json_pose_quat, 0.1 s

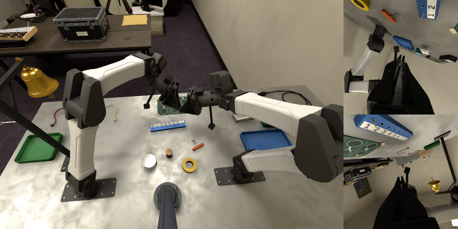R 316 -90 927, 28 87 -40, -92 37 16, 4. L 327 -71 941, -45 -77 -45, 89 -39 -22, 16. Camera -86 -7 1437, 60 -6 -80, -9 -100 0
{"right": {"position": [0.316, -0.090, 0.927], "rotation": [0.415, -0.432, 0.716, 0.359], "gripper": 0.004}, "left": {"position": [0.327, -0.071, 0.941], "rotation": [0.204, 0.679, 0.513, -0.483], "gripper": 0.016}}

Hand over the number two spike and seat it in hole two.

{"right": {"gripper": 0.003}, "left": {"gripper": 0.012}}
